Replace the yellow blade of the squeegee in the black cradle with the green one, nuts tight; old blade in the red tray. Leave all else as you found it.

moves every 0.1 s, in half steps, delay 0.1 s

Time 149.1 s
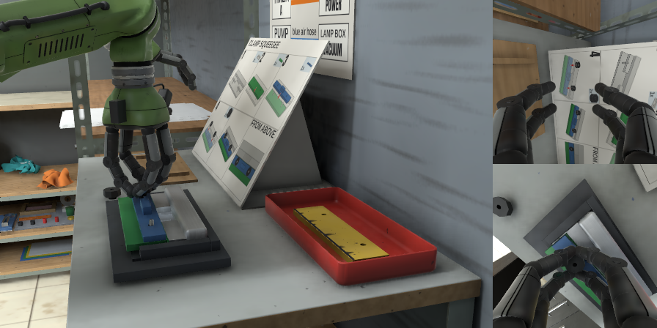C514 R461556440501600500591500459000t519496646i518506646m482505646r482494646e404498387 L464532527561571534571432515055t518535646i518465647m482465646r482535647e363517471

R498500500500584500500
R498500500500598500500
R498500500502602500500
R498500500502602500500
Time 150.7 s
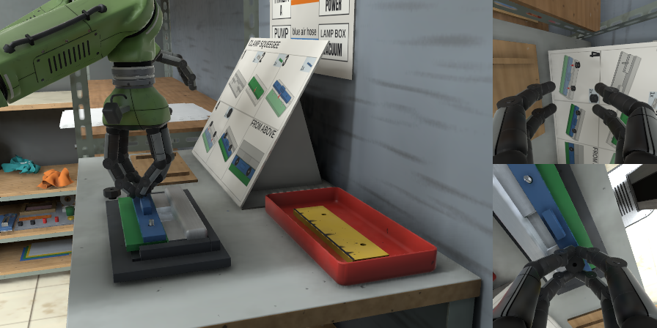C514 R461556440500600500404500526000t519496646i518506646m482505646r482494646e406512389 L464532527561571534571432515055t518535646i518465647m482465646r482535647e363517471

R498500498500600500500
R498500498500602500500
R498500498500602500500
R498498500502600500500
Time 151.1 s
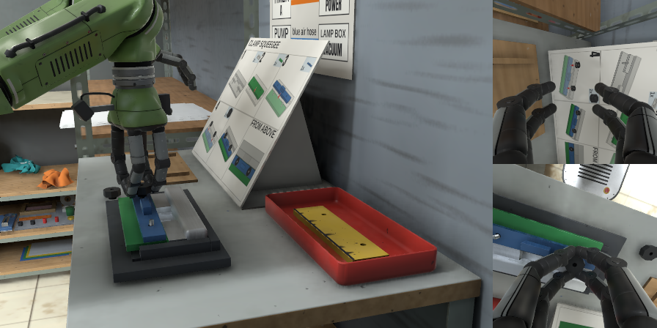C514 R461556440500600500450500586000t519496646i518506646m482505646r482494646e406515389 L464532527561571534571432515055t518535646i518465647m482465646r482535647e363517471

R498500498502602500500
R498500498500602500500
R498498500500602500500e504504503
R498500500500602500500
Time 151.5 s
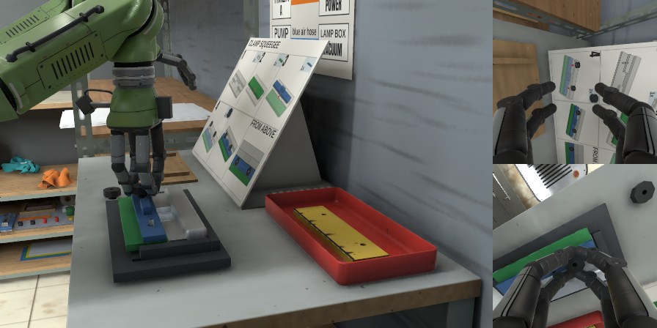C514 R461556440500600500525500597000t519496646i518506646m482505646r482494646e407518390 L464532527561571534571432515055t518535646i518465647m482465646r482535647e363517471

R498500498500602500500e500498500 Le500502500
R498500498502600500500
R498500500502600500500
R498498500500602500500
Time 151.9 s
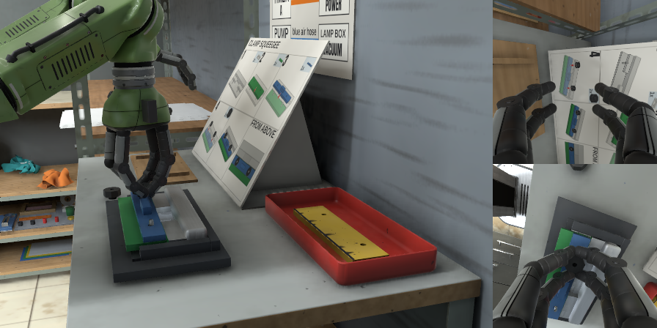C514 R461556440500600501586500552000t519496646i518506646m482505646r482494646e407518390 L464532527561571534571432515055t518535646i518465647m482465646r482535647e363517471

R498500500500598500500
R498500500500566500500
R498498500500526500500
hold
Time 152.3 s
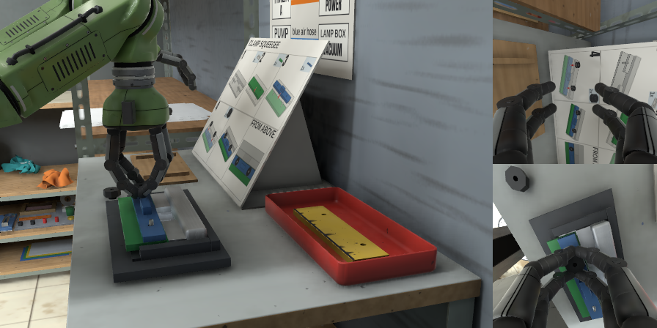C514 R461556440500600500600500496000t519496646i518506646m482505646r482495646e408520391 L464532527561571534571432515055t518535646i518465647m482465646r482535647e363517471

hold
Rt499509496i500487494m500486494r500513494
R498500500500496500500t499502498i500495497m500494497r500505497
R498500500500488500500t499493500i500505500m500506500r500495500
R498500500500472500500t499489500i500510500m500511500r500490500
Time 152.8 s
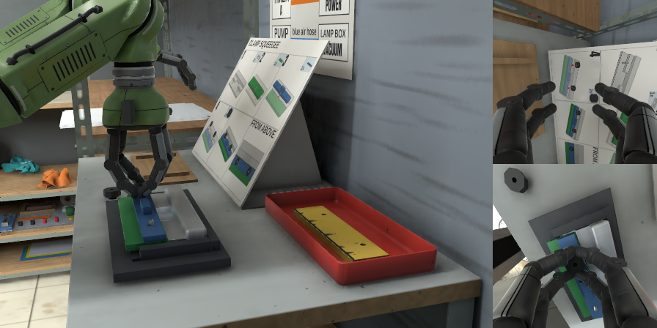C514 R461556440500600500600500496000t519495646i518506646m482505646r482494646e408520391 L464532527561571534571432515055t518535646i518465647m482465646r482535647e363517471

R498500500500440500500t499489501i500510501m500512501r500490501
R498498498500408500500t499490501i500509501m500512501r500490501
R498498498500394500500t500496500i500503500r500496500
R498498498500392500500t501500500m500501500r500499500
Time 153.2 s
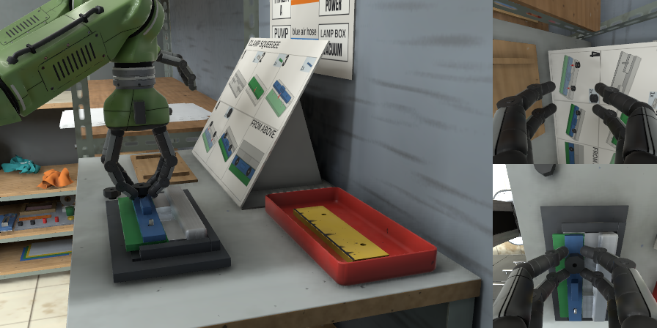C514 R461556440500600500592500539017t518483647i518516646m482516647r482484647e407519390 L464532527561571534571432515055t518535646i518465647m482465646r482535647e363517471

R498500498500392498500t500502500i500499500m500498500r500501500
R498500500500392500500t500502500
R498498500500392500500r500501500
R498498498500392500500m500499500
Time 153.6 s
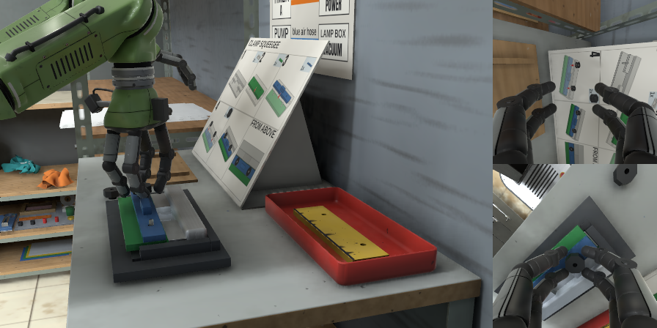C514 R461556440500600500533500594018t518483647i518517646m482517647r482483647e407516390 L464532527561571534571432515055t518535646i518465647m482465646r482535647e363517471

R498500498500392500500
R500500498500392500500
R498498498500392500500
R498498500500392498500
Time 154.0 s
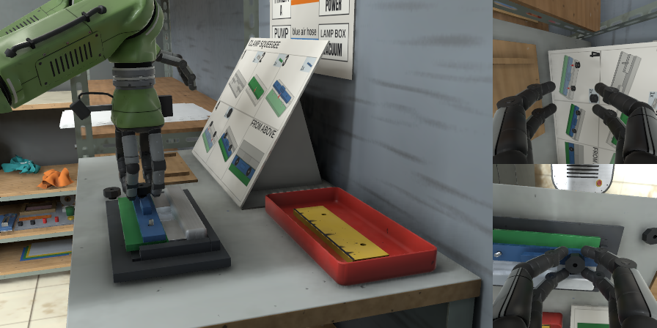C514 R461556440500600500453500588017t518484646i518517646m482516647r482483646e406514389 L464532527561571534571432515055t518535646i518465647m482465646r482535647e363517471

R498500500500392498500
R498498500500392500500
R498498498500392500500
R498498498500392500500
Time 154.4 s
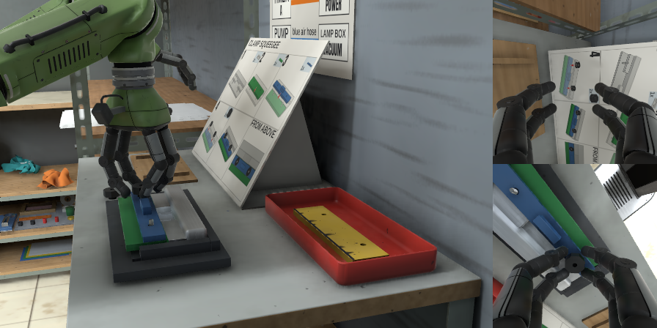C514 R461556440500600500403500525017t518484646i518517646m482516647r482483646e405511389 L464532527561571534571432515055t518535646i518465647m482465646r482535647e363517471

R498500498500392498500
R498500500500392498500
R498498500500392500500
R498498498500392500500
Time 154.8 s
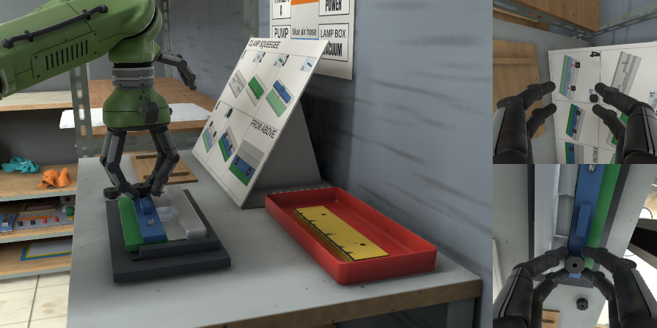C514 R461556440500600500416500445017t518484646i518517646m482516647r482483646e405508388 L464532527561571534571432515055t518535646i518465647m482465646r482535647e363517471

R498500498500392500500
R500498500500392498500
R500498498500392498500
R498498498500392500500
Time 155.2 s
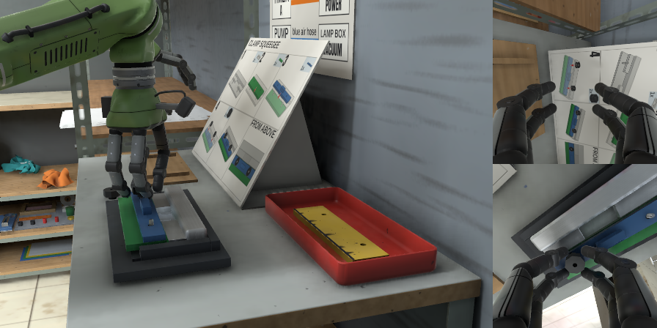C514 R461556440500600500484500401017t518484646i518517646m482516647r482483646e405504388 L464532527561571534571432515055t518535646i518465647m482465646r482535647e363517471

R498500498500392500500
R498498500500400500500
R498498500500438500500
Re496482497
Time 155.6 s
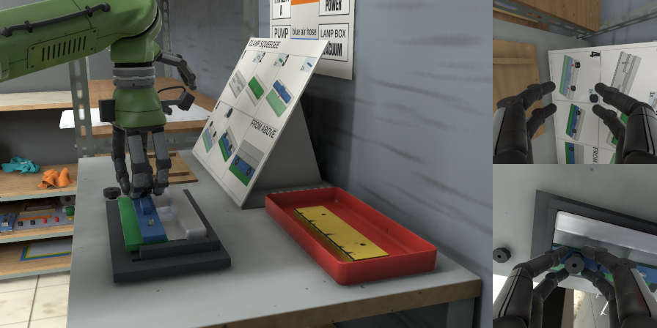C514 R461556440500600500560500420017t518484646i518517646m482516647r482483646e404501388 L464532527561571534571432515055t518535646i518465647m482465646r482535647e363517471

hold
hold
Rt500502500i500498500m500497500r500502500
Rt500505500i500495500m500495500r500505500
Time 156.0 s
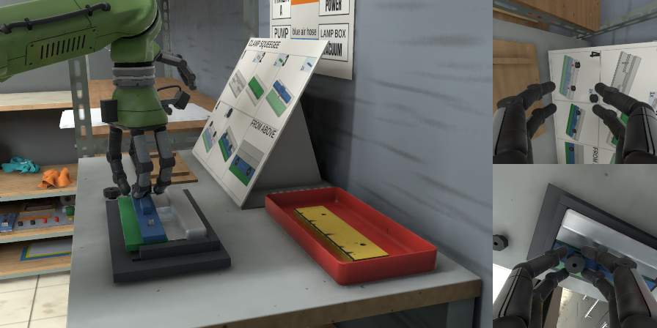C514 R461556440500600500567500426017t518484646i518517646m482516647r482484646e404499388 L464532527561571534571432515055t518535646i518465647m482465646r482535647e363517471

R498498498500502500500m500495500
R498496498500504500500t500505500i500495500m500495500r500505500
R498496500500504500500t500505500i500495500m500495500r500505500
R498498500500508500500t500505500i500495500m500495500r500505500
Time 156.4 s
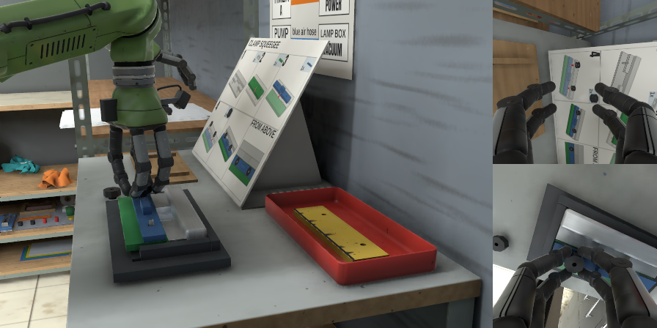C514 R461555440500600500565500424006t518489647i518511647m482511647r482488647e404499388 L464532527561571534571432515055t518535646i518465647m482465646r482535647e363517471

R498500498500520500500t500505500i500495500m500494500r500506500
R498502498500538500500t500505499i500494499r500507499
R498502498500568500500t500508497i500490496m500489495r500511495
R498502498500592500500t500514493i500480490m500479489r500520490e500508500
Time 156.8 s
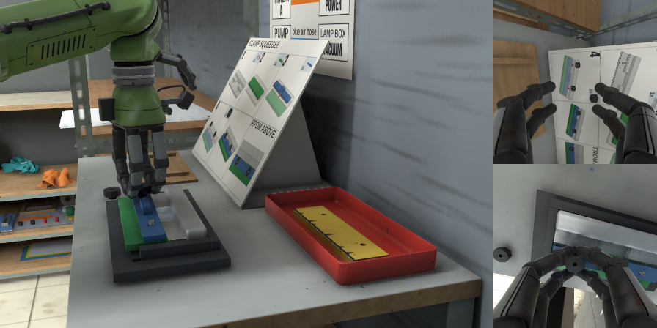C514 R461555440500600500547500411000t519492647i518509647m482509648r482491648e404500388 L464532527561571534571432515055t518535646i518465647m482465646r482535647e363517471

R498502498500604500500t500519490i500474485m500472484r500527485
R498500498500608500500m500474485r500525486
R500498500500608500500
R500498500500606500500m500478487
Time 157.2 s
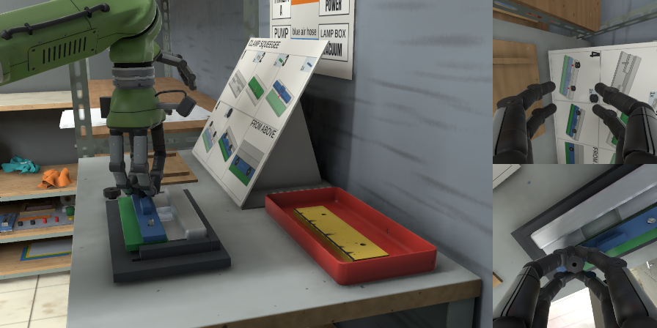C514 R461556440500600500470500405000t520496646i518505646m482504646r482496646e404503388 L464532527561571534571432515055t518535646i518465647m482465646r482535647e363517471

R498498498500608500500i500477487
R498498498500608500500
R498498498500606500500
R498498500500606500500
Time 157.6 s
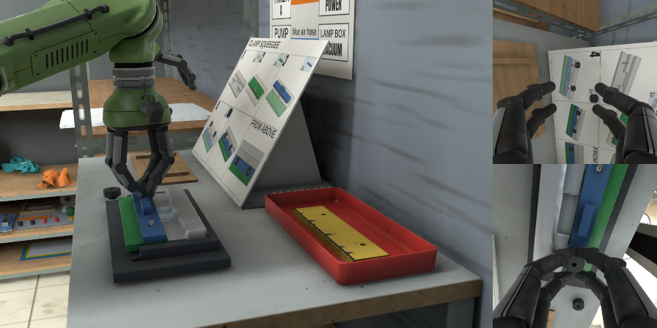C514 R461556440500600500410500457000t520496646i518505646m482504646r482496646e405507388 L464532527561571534571432515055t518535646i518465647m482465646r482535647e363517471

R498498500500608500500
R498498498500608500500
R498498498500606500500
R498498498500606500500
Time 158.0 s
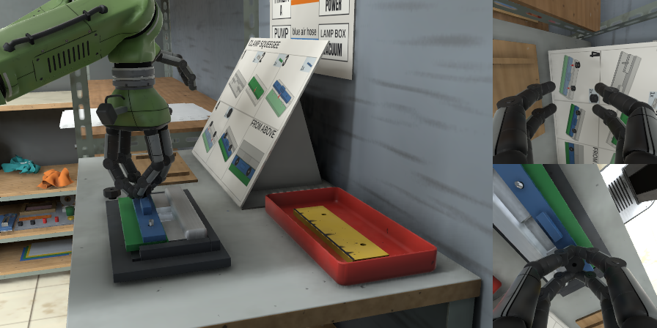C514 R461556440500600500407500537000t520496646i518505646m482504646r482496646e405510389 L464532527561571534571432515055t518535646i518465647m482465646r482535647e363517471

R498498498500606500500
R498498498500608500500
R498498498502608500500
R498498498502606500500
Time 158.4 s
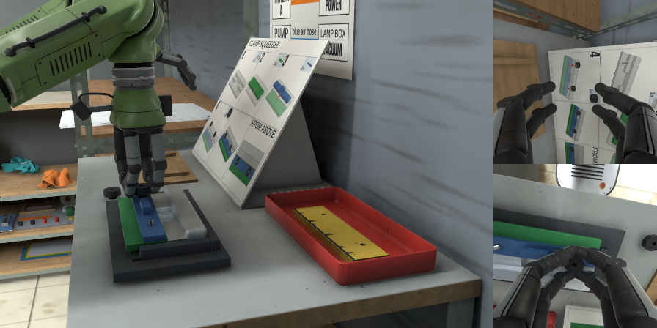C514 R461556440500600500463500593000t520496646i518505646m482504646r482496646e406514389 L464532527561571534571432515055t518535646i518465647m482465646r482535647e363517471

R498498500500608500500
R498498500500606500500
R498498498500606500500
R498498498500608500500
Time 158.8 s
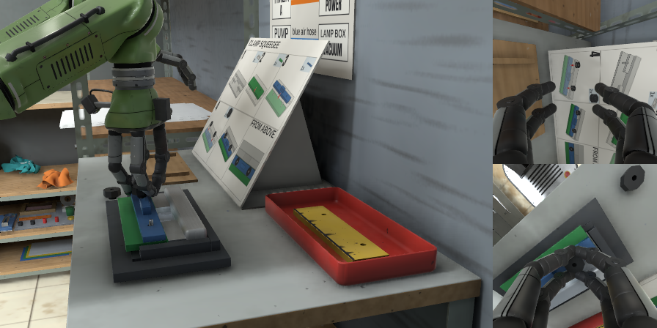C514 R461556440500600500543500590000t520496646i518505646m482504646r482496646e407517390 L464532527561571534571432515055t518535646i518465647m482465646r482535647e363517471

R498498500500608500500
R498498500502606500500
R498498500502606500500
R498498498500598500500
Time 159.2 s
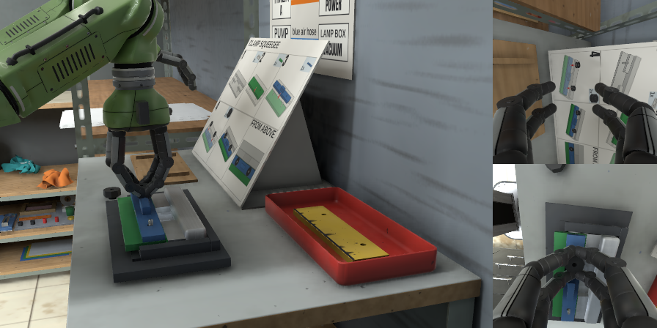C514 R461556440500600501595500530000t520496646i518505646m482504646r482496646e407519390 L464532527561571534571432515055t518535646i518465647m482465646r482535647e363517471

R498498498500562500500
R498498500500522500500
hold
hold
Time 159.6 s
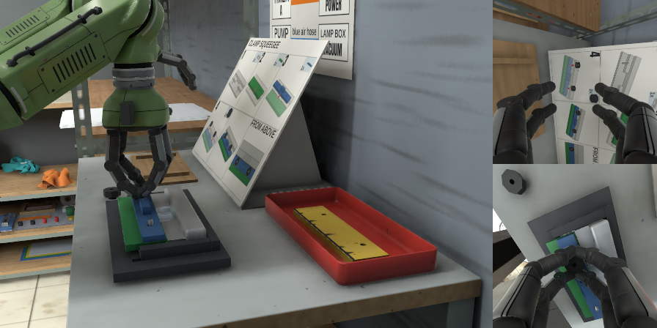C514 R461556440500600500600500493000t520496646i518505646m482504646r482496646e408521391 L464532527561571534571432515055t518535646i518465647m482465646r482535647e363517471

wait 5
Rt499513493i500480489m500480489r500519489
R498498500500496500500t499503497i500492495m500493495r500507495
R498498500500486500500t499492500i500506500m500507500r500493500
R498498500500472500500t499488501i500510501m500512501r500489501
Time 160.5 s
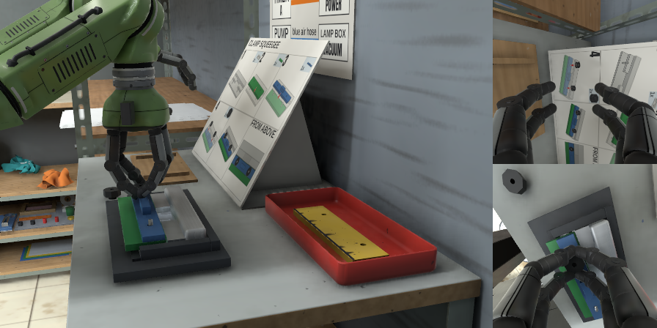C514 R461556440500600500600500494000t520496646i518506646m482504646r482495646e408521391 L464532527561571534571432515055t518535646i518465647m482465646r482535647e363517471

R498498500500440500500t498488501i500511501m500513501r500489501
R498498500500408498500t499491501i500510501m500512501r500490501
R498500498500394498500t499498500i500504500m500506500r500496500
R498498498500392500500t500501500i500499500m500500501r500499500
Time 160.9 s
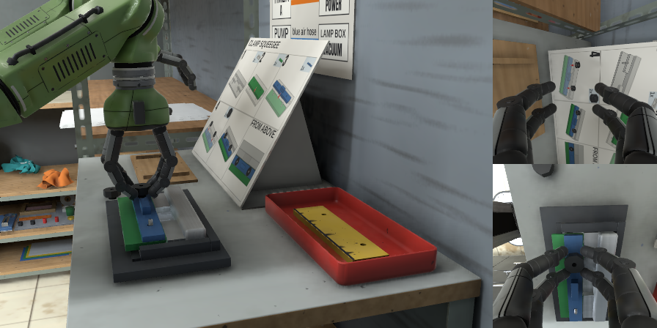C514 R461556440500600500593500538018t518483646i518517646m482517646r482484646e407520390 L464532527561571534571432515055t518535646i518465647m482465646r482535647e363517471

R498498498500392500500i500498500m500498500r500501500
R498500498500392500500
R498500498500392500500r500501500
R498500500500392500500m500499500
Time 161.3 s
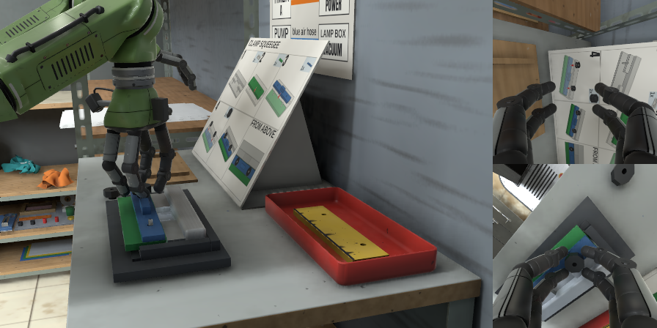C514 R461556440500600501535499594017t518483646i518516646m482517647r482483646e407517390 L464532527561571534571432515055t518535646i518465647m482465646r482535647e363517471

R498498500500394498500
R498498500500392498500
R498500498498392500500
R500498498498392500500
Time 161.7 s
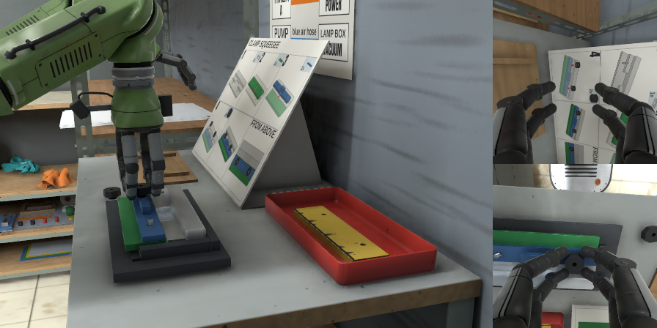C514 R461556440500600501455499589017t518483646i518516646m482517647r482483646e406515389 L464532527561571534571432515055t518535646i518465647m482465646r482535647e363517471

R498498500500392500500
R498498498500392498500
R498500498500392498500
R498500498500392500500
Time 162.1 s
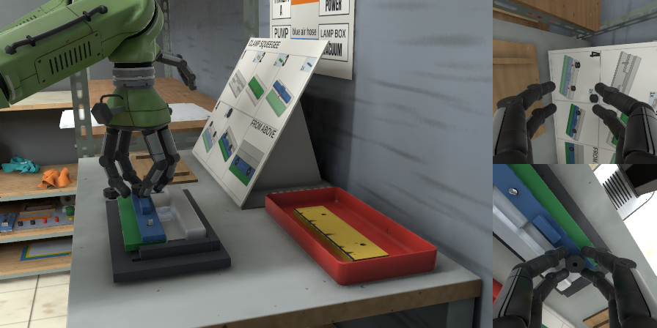C514 R461556440500600500404500527017t518483646i518516646m482516647r482483646e406512389 L464532527561571534571432515055t518535646i518465647m482465646r482535647e363517471

R498498500500392500500
R498498498500392500500
R498498500500392500500
R498500498500392500500
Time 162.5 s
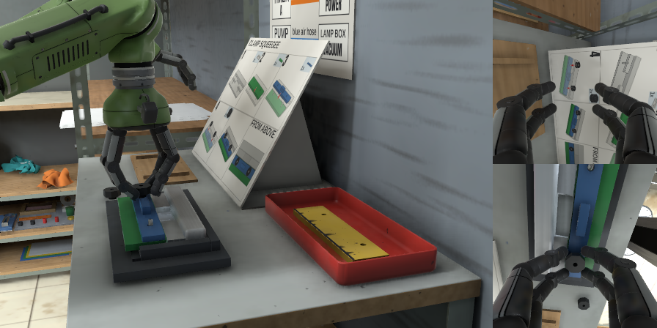C514 R461556440500600500415500447017t518483646i518516646m482516647r482483646e405508388 L464532527561571534571432515055t518535646i518465647m482465646r482535647e363517471

R498498498500392498500
R498498498500392498500
R498498500500392500500
R498500500500392500500
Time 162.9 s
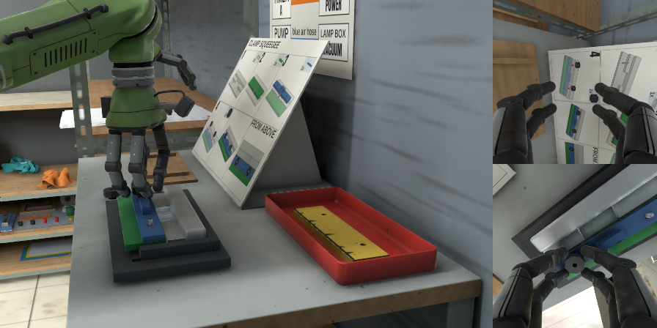C514 R461556440501600500482500402017t518483646i518516646m482516647r482483646e405505388 L464532527561571534571432515055t518535646i518465647m482465646r482535647e363517471

R498500500500392500500
R498498498500400500500
R498498498500438500500
hold
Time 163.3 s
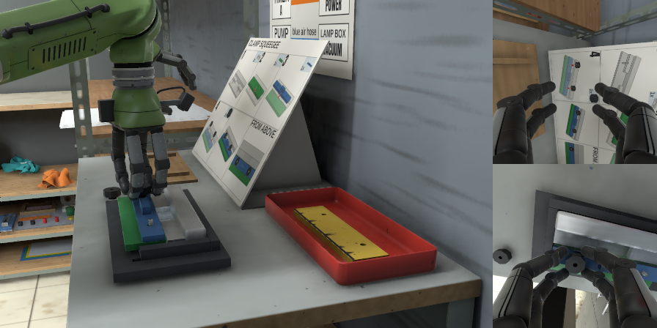C514 R461556440500600500558500419017t518483646i518516646m482516647r482483646e404502388 L464532527561571534571432515055t518535646i518465647m482465646r482535647e363517471

hold
R498500498502500500500
Re500476500
hold
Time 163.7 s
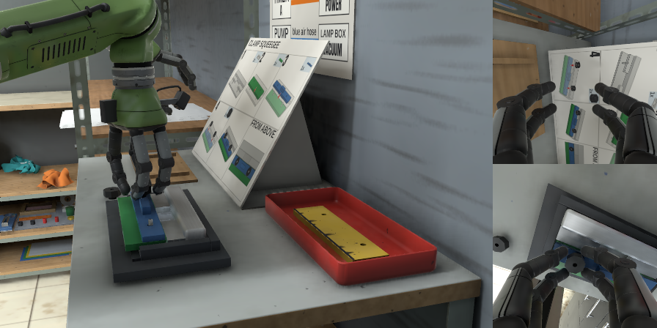C514 R461556440500600500566500425017t518483646i518516646m482516647r482483646e404502388 L464532527561571534571432515055t518535646i518465647m482465646r482535647e363517471

hold
R498496500t500502500i500498500m500497500r500502500
R498496500500502500500t500505500i500495500m500495500r500504500
Rm500495500r500504500
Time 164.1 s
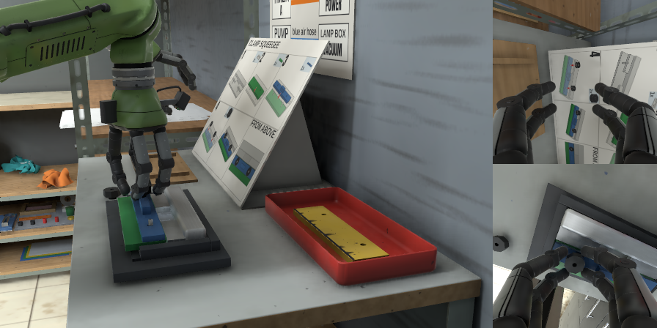C514 R461556440500600501566501424016t518484646i518516646m482516647r482484646e404500387 L464532527561571534571432515055t518535646i518465647m482465646r482535647e363517471

R500498500500504500500t500505500i500495500m500495500r500504500
Rt500505500i500495500m500495500r500504500e498488500
R498498498500506498500t500505500i500495500m500494500r500505500
R498500498500520498500t500505500i500495500m500494499r500505500
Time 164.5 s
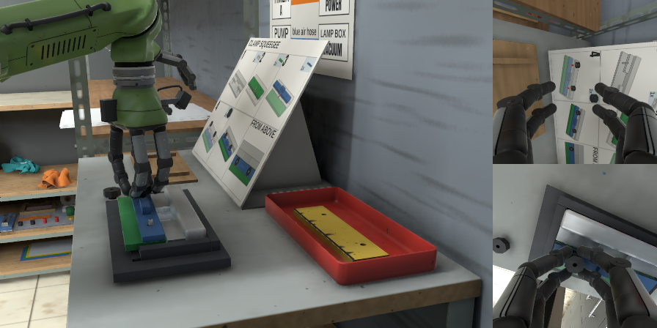C514 R461556440500600500564500423004t518490647i518510647m482511647r482487647e404499388 L464532527561571534571432515055t518535646i518465647m482465646r482535647e363517471

R498500498500538500500t500505500i500494500m500494499r500506500
R498502498500568500500t500501499m500497499r500507499
R498502500500594500500t500505498i500494497m500493497r500507497
R498502498500604500500t500511494i500485492m500483492r500515492
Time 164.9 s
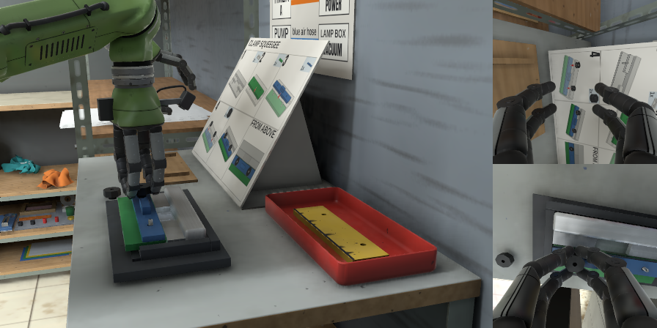C514 R461556440501600501537500407000t519492648i518508648m482509648r482490648e404501387 L464532527561571534571432515055t518535646i518465647m482465646r482535647e363517471

R498502498500606500500t500517491i500477486m500475486r500522487
R500500500500606500500t500518490i500475485m500474485r500524486
R500498500500608500500i500476486m500476486r500523488
R498498500502608500500t499516492r500521489
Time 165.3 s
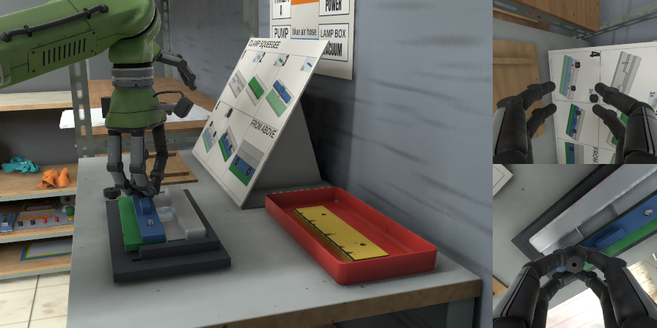C514 R461556440501600500459500409000t519495646i518505646m482504645r482495645e404505388 L464532527561571534571432515055t518535646i518465647m482465646r482535647e363517471

R498496498502606500500r500520489
R498496498500608500500
R500496500500608500500e504506503
R498498500502606500500
